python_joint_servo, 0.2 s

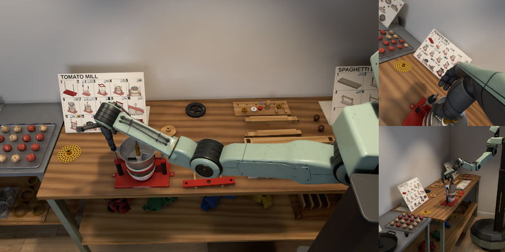R joints -76 64 48 -30 -89 56, 361 756 1059, -1 5 -100, 97 26 0, 50, tips 20 22 149, 31 90 150, 8 91 150, -14 49 79. Torso joints 623. Base. Camera -423 375 1948, 70 7 -72, 8 -100 -2
arm.servo_j([-1.330, 1.121, 0.831, -0.530, -1.560, 0.982])
arm.gripper.move(0.050)
arm.move_thumb(0.020, 0.022, 0.149)
arm.move_index(0.031, 0.090, 0.150)
arm.move_middle(0.008, 0.091, 0.150)
arm.move_ring(-0.014, 0.049, 0.079)
torso.move(0.623)
base.move(0.000, 0.000, 0.000)

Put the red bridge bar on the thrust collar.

arm.servo_j([-1.310, 1.052, 1.008, -0.533, -1.653, 0.913])
arm.move_thumb(0.020, 0.021, 0.149)
arm.move_index(0.031, 0.091, 0.150)
